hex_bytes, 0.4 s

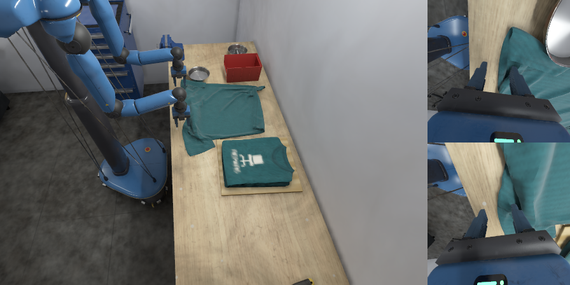R -150 1058 890, 0 100 0, 99 0 14, 54. L -192 1058 1232, 0 100 0, 99 0 13, 50. Base. Camera 1991, 2 81 58, 100 -3 0

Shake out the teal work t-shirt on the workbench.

82F81E96E80080080074C79282496C7F77F97F187F800800800
